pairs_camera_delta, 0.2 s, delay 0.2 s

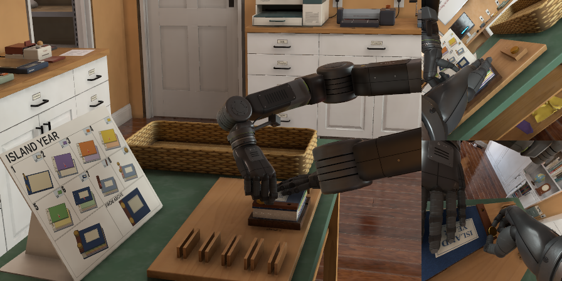R 120 147 1541, 3 96 29, 43 25 -87, 12, tips 17 27 106, 18 64 107, 7 44 74, -10 40 66, -21 39 59. L 257 168 1619, -23 88 41, 85 39 -36, 30, tips 55 -104 75, 26 -143 97, 4 -154 102, -18 -145 97, -40 -121 88. Base. Camera 667, -3 -96 -29

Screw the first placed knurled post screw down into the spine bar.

R: position x=-1 y=+1 z=+1 rotation rx=+0.5 ry=+17.5 rz=+5.8 grip=-12 thumb thumb_x=+2 thumb_y=+18 thumb_z=-7 index index_x=+4 index_y=-18 index_z=-9 middle middle_x=+0 middle_y=+0 middle_z=-5 ring ring_x=+0 ring_y=+0 ring_z=-4 little little_x=+1 little_y=+1 little_z=-4 | L: position x=+0 y=+2 z=+0 rotation rx=-0.4 ry=+0.2 rz=-0.7 grip=-3 thumb thumb_x=+0 thumb_y=+0 thumb_z=+0 index index_x=+0 index_y=+0 index_z=+0 middle middle_x=+0 middle_y=+5 middle_z=+5 ring ring_x=+0 ring_y=+0 ring_z=+0 little little_x=+0 little_y=-1 little_z=-2
